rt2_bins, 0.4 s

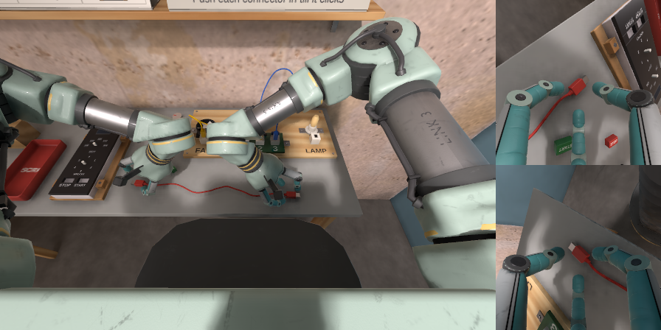R 353 -103 38, -4 -62 -79, 7 78 -62, 43, tips 0 -30 147, 26 15 146, -26 15 146. L 388 297 40, 5 61 -79, 7 79 61, 44, tips 0 30 147, 26 -15 147, -26 -14 146. Base. Head 0 54. Camera 99 1 513, 58 0 -82, 0 -100 0

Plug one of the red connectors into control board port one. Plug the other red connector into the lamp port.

0 128 122 122 128 128 128 192 128 132 128 124 126 128 130 126 128 129 135 122 128 128 128 193 128 123 128 125 129 128 132 130 129 128 128 128 128 128
